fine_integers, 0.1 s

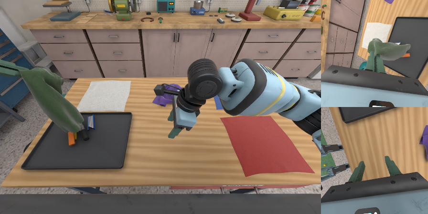R 401 -39 992, 1 28 -96, 100 -2 0, 59. L 466 385 1166, 61 -24 -76, -79 -7 -61, 3. Base. Head 0 49. Camera 167 0 1361, 66 0 -75, 0 -100 0
40123,-3902,99168,-20859,-20513,-3030,5883,46619,38516,116644,-19064,19262,-9273,326,0,0,0,-11,8491

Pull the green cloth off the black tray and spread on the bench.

40113,-3900,99183,-20860,-20514,-3030,5883,46681,38624,117709,-18752,19006,-9707,0,6,9,0,-5,8487
